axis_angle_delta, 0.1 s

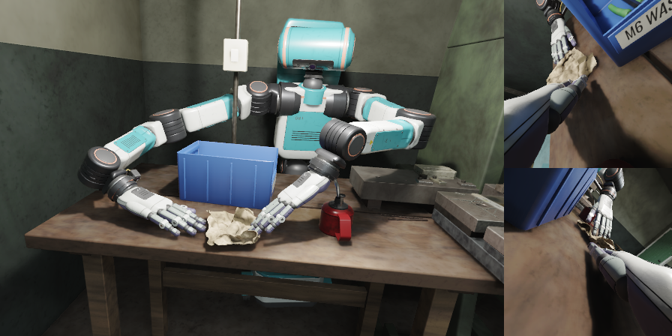R 599 -429 676, 11 29 -95, 36 88 31, 27, tips 56 104 74, 27 141 91, 4 151 96, -18 142 92, -39 120 81. L 634 -143 719, 11 14 -98, -9 99 13, 26, tips 55 -104 74, 27 -140 92, 4 -150 96, -17 -142 92, -40 -121 81. Camera 1205 -301 1036, -95 9 -29, 7 100 5

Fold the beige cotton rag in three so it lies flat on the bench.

right position: 0.4 1.7 -0.1; rotation: 0.42 0.82 -0.39 0.1; thumb: 0.0 0.0 0.0; index: 0.0 0.0 0.0; middle: 0.0 0.0 0.0; ring: 0.0 0.0 0.0; little: 0.0 -0.1 0.0
left position: -0.1 0.7 -1.4; rotation: 0.97 0.25 0.02 4.7; gripper: 1.1; index: 0.0 0.0 0.1; middle: 0.4 2.9 2.3; ring: 0.0 0.0 0.0; little: 0.0 0.0 -0.1
